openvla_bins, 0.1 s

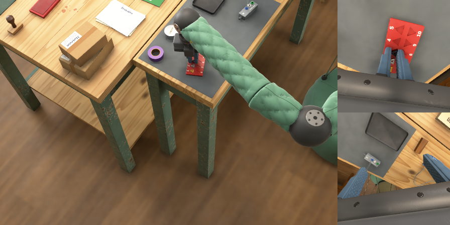R 186 -608 1548, 7 47 88, -18 -86 47, 110. L 88 -190 1614, 14 48 87, 97 9 -20, 12. Camera 1361, -7 -47 -88

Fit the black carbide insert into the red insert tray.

128 128 128 128 128 128 255 128 128 128 128 128 128 0
